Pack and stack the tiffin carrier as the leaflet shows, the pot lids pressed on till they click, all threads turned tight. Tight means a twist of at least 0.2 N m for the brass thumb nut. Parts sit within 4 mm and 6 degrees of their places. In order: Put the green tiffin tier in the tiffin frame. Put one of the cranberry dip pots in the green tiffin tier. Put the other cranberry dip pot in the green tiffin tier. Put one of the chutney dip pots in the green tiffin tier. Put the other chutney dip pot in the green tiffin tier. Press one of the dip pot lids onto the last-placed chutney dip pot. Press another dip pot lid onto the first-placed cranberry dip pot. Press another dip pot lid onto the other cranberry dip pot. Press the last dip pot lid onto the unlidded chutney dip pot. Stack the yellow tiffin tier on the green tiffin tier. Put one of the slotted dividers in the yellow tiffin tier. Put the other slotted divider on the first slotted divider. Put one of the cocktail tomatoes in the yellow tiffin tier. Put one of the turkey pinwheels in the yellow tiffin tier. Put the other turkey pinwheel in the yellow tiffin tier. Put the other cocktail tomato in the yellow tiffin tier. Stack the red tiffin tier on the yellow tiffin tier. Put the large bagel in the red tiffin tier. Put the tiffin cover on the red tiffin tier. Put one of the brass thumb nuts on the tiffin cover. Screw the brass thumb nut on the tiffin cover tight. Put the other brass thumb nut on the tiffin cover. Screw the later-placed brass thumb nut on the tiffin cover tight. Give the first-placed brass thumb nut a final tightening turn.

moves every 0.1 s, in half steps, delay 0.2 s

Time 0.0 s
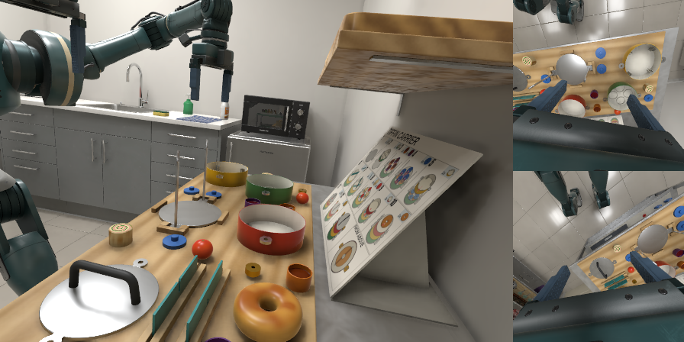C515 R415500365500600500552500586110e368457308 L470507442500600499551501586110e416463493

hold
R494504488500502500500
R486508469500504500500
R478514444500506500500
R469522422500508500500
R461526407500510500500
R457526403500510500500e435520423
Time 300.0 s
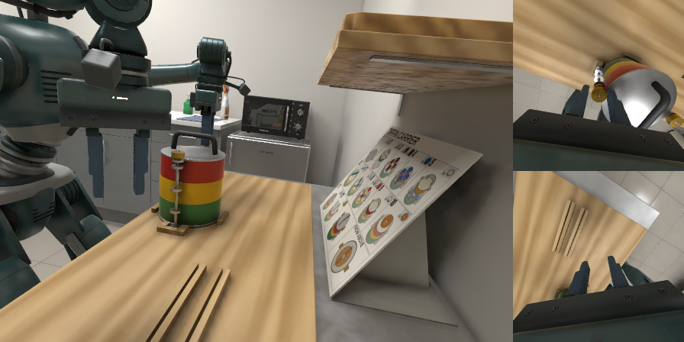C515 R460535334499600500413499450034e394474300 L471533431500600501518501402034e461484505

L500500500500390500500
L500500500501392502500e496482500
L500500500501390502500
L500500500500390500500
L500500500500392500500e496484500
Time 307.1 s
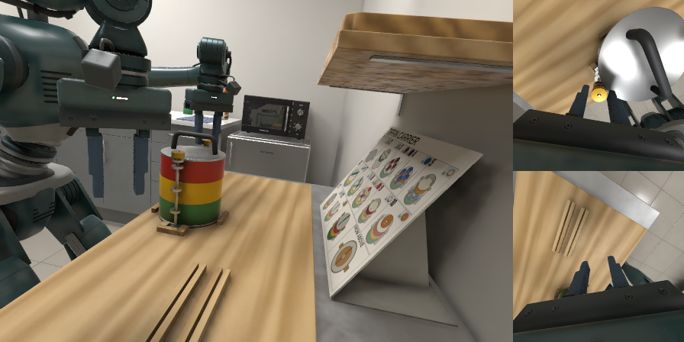C515 R460535334499600500413499450034e394474300 L471533431500600501421501439034e462488505

L498500501500392500500
L499500498500390500500
L500500500501390502500e497488499
L500500500501390502500
L500498500500392500500
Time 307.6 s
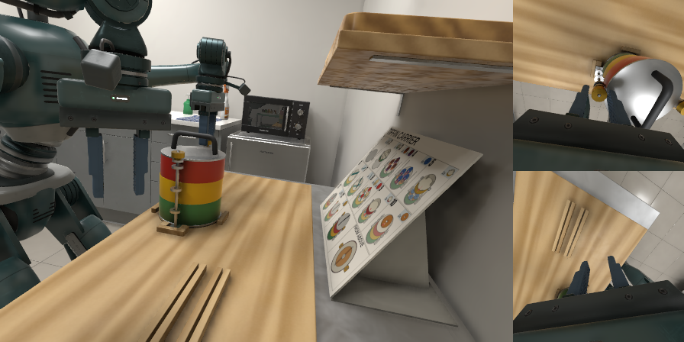C515 R460535334499600500413499450034e394474300 L471533431500600501499501400034e461485505

L500500500500392500500e496484502
L500500500500390500500
L500500500500390500500
L500500500501390502500e496486500
L500500500501392502500
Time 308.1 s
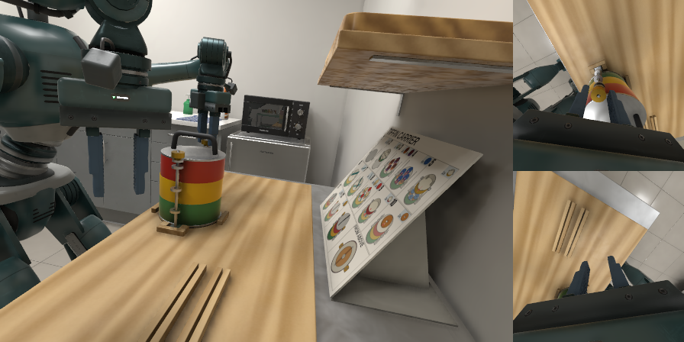C515 R460535334500600500413499450034e394474300 L471533431500600500583500444034e460482505

L499500498500392500500
L499500498500392500500e496482500
L500500500500390500500
L500500500500390500500e495482498
L500500500501392502500
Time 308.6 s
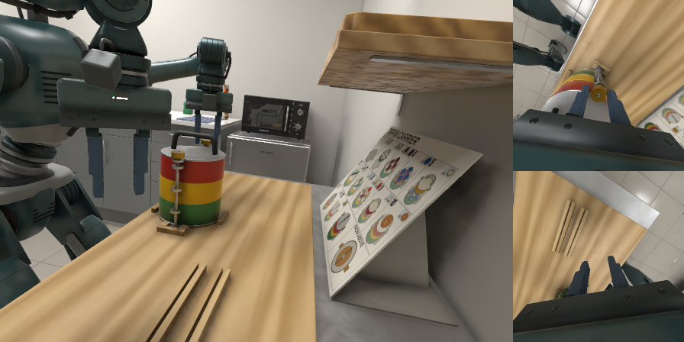C515 R460535334500600500413499450034e394474300 L471533431500600500593500537034e459477505

L500500500499392503500e493478499
L500500500500390500500
L500500500500390500500
L500500500500392500500
L500500500500392500500e491478496
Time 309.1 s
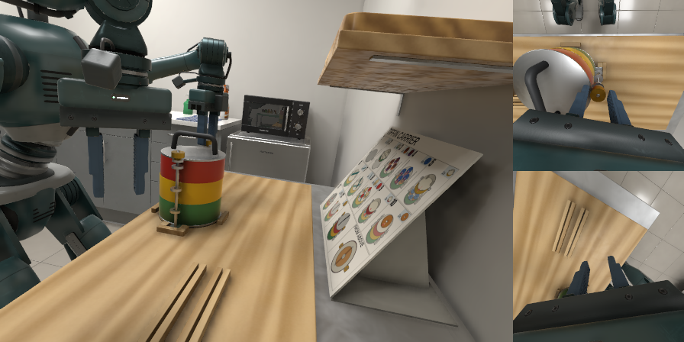C515 R460535334500600500413499450034e394474300 L471533431501600500521500598034e458472505

L500498500500392500500
L500498500500390500500
L500500500499390503500e490476494
L500500500501398502500
L500500500500412500500
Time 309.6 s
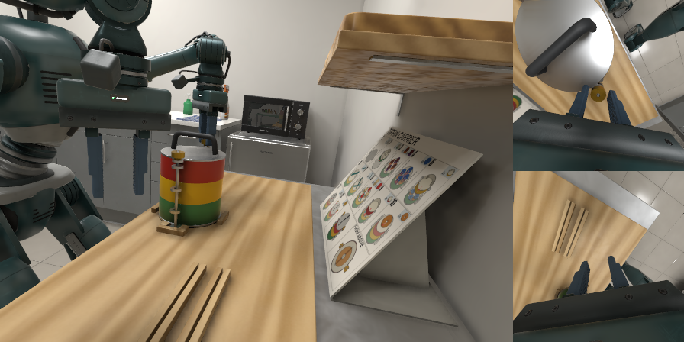C515 R460535334499600500413499450034e394474300 L471533431501600500431500572034e455467504

L500500500500436500500
L500500500500468500500
hold
hold
L500500500500502500480
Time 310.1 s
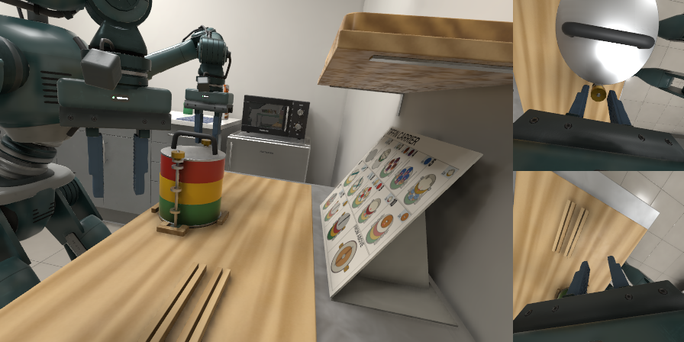C515 R460535334499600500413499450034e394474300 L471533431501600501403500524034e454464502

hold
hold
hold
L500500500500508500500
L500502500500524500500
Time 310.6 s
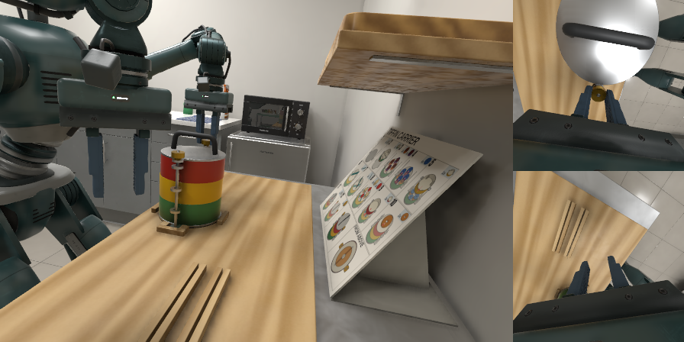C515 R460535334499600500413499450034e394474300 L471533431501600501403501524025e454464502

L500502500500550500500
L500502500500580500500e505514506
L500502500499602498500
L500502500499610498500
L500502500499610498500e508522507
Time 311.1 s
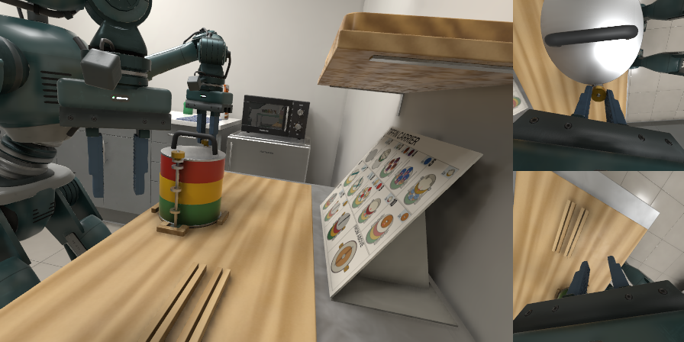C515 R460535334499600500413499450034e394474300 L471533431501600501422500563024e456467503

L500502500498610501500
L500502500498608501500
L500502500497608499500e505518506
L500502500499610498500
L500502500499610498500
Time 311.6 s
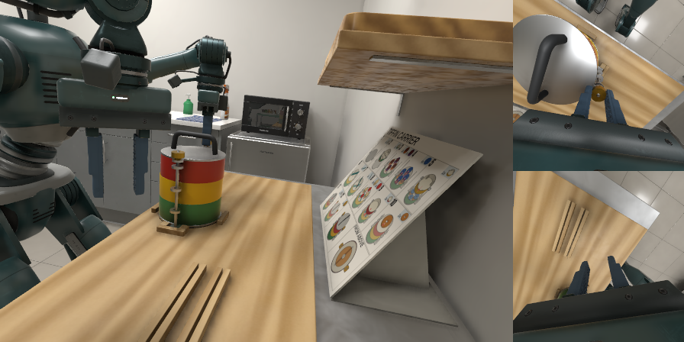C515 R460535334499600500413499450034e394474300 L471533431500600500509500600024e458473505

L500502500500610500500
L500502500500608500500e505516502
L500502500500608500500
L500502500500610500500
L501502502500610500500e504516503
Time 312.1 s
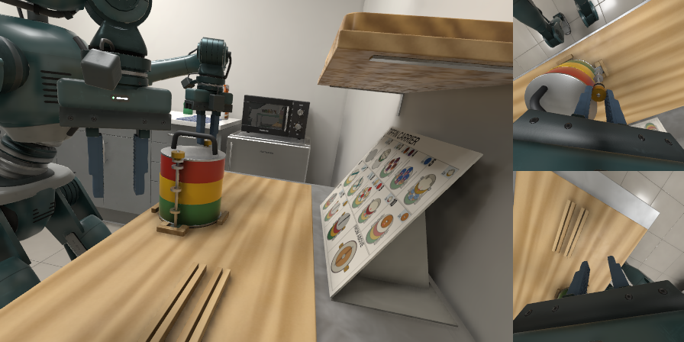C515 R460535334499600500413499450034e394474300 L471533430500600500587500549024e459478505

L501502502500610500500
L501502502499610498500
L501502502497608499500e503512501
L501502502500608500500
L501502502500610500500
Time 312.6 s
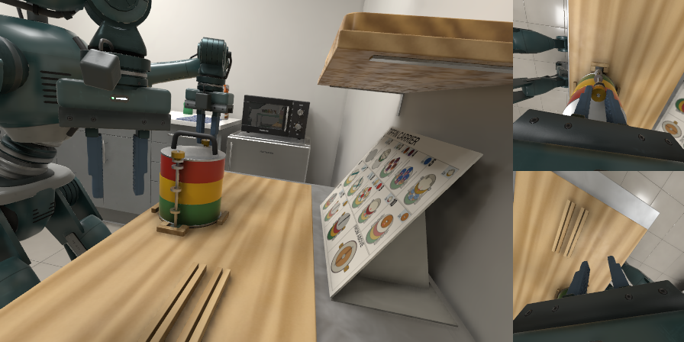C515 R460535334499600500413499450034e394474300 L471533430500600500589500454024e460482505

L501502502500610500500
L501502502499610498500e503512501
L501502502499608498500
L501500502499608498500
L501500502500610500500e501508502
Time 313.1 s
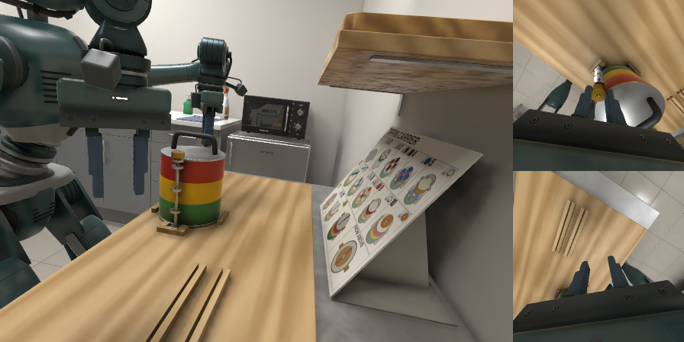C515 R460535334500600500413499450034e394474300 L471533430500600501512501401024e461485505

L501500502500610500500
L501500502499602498500
L501500502497590499500
L501500502500564500500
L501500502500532500500
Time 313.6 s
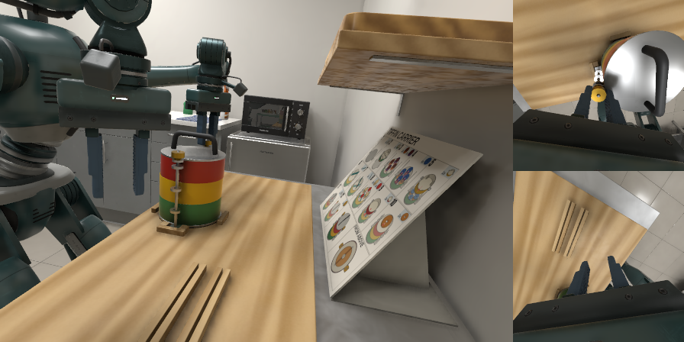C515 R460535334499600500413499450034e394474300 L471533430501600501427501432024e462488505

hold
hold
L501500502500498500510
hold
hold
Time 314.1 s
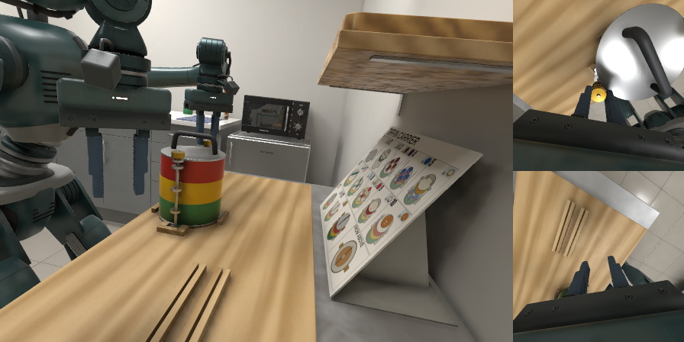C515 R460535334499600500413499450034e394474300 L471533430501600501414501449025e462489505

hold
L499500498500498500500
L500500500500484500500
L500500500500464500500e498490501
L500500500500434500500
L500500500500408500500
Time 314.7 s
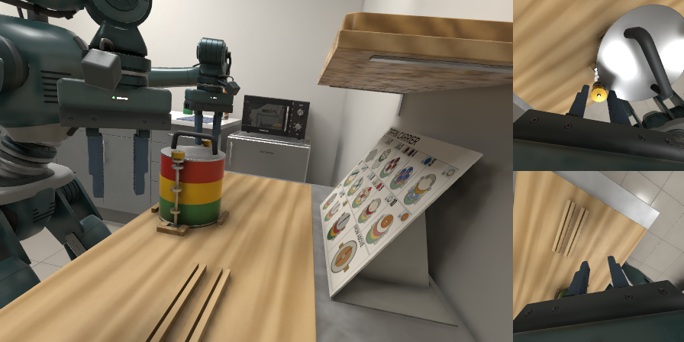C515 R460535334499600500413499450034e394474300 L471534431500600501418501442034e462488505

L500500500501394502500e498490501
L500500500501390502500
L499500498500390500500e496484502
L498500501500390500500
L500500500500392500500
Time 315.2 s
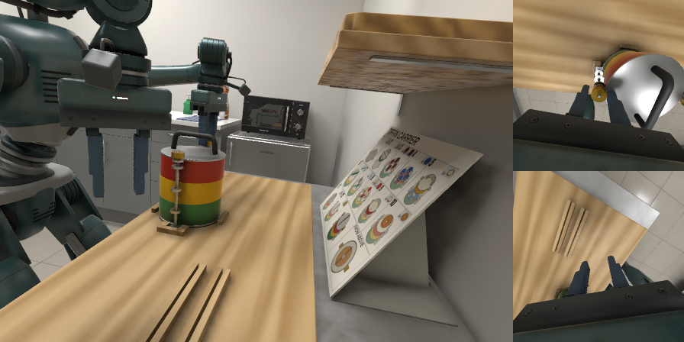C515 R460535334499600500413499450034e394474300 L471534431500600501490501401034e461486505

L500500500501392502500e496486502
L500500500501390502500
L500498500500390500500
L500500500500390500500e496484500
L500500500501392502500
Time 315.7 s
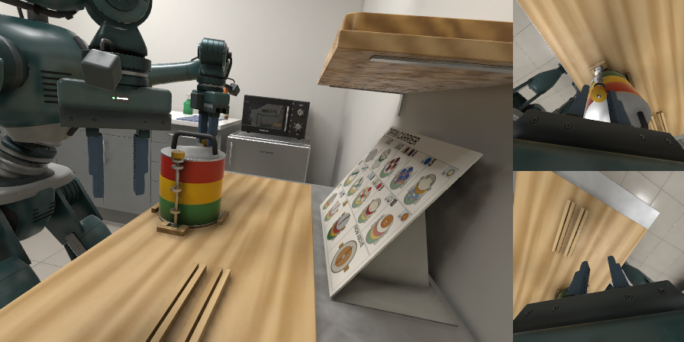C515 R460535334499600500413499450034e394474300 L471533431500600500577500436034e461482505

L499500498501392502500
L500500500500392500500e494480501
L500500500500390500500
L500498500500390500500
L500500500501392502500
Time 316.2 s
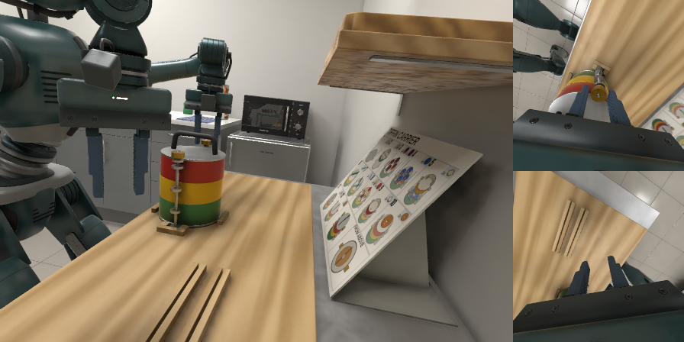C515 R460535334499600500413499450034e394474300 L471534431500600500596500527034e459478506

L500500500501390502500e495480498
L500500500500390500500
L500500500500390500500
L500502500500392500500e493480495
L502500499500392500500
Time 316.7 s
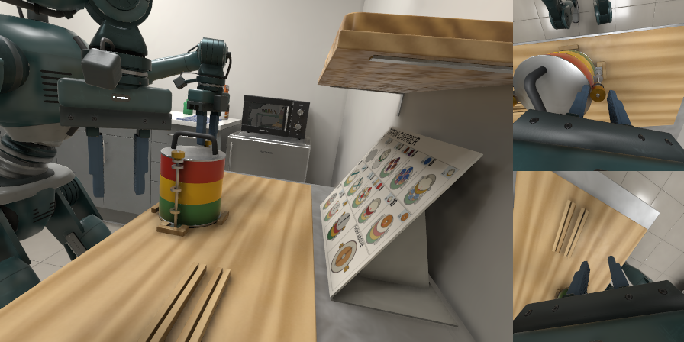C515 R460535334500600500413499450034e394474300 L471534431501600500531500595034e458474505

L499498498500392500500
L500498500499390503500e491478496
L500500500498390501500
L500500500500392500500
L500500500500404500500
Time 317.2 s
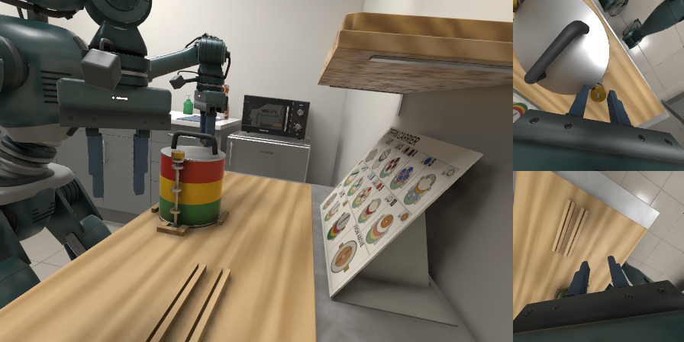C515 R460535334499600500413499450034e394474300 L471534431500600500439500579034e456468504

L500500500501422502500e492480493
L500500500500454500500
L500500500500482500500
hold
L500500500500500500480
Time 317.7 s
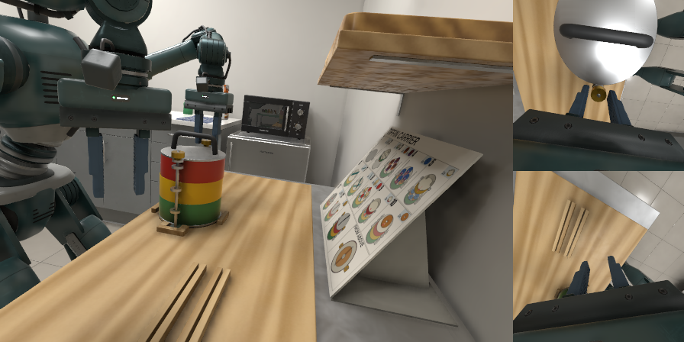C515 R460535334499600500413499450034e394474300 L471534431501600500403501525034e454464503

hold
hold
hold
L500500500500504500500
L500500500500516500500
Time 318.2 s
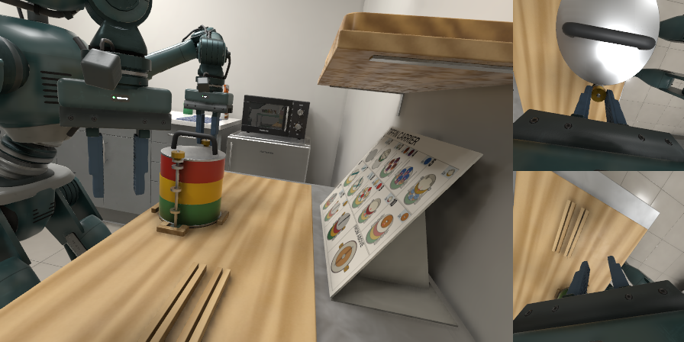C515 R460535334499600500413499450034e394474300 L471534431501600500403501524025e454464503

L500500500500536500500
L500500500500566500500
L500500500500592500500
L500500500500604500500e508520507
L500500500499606498500
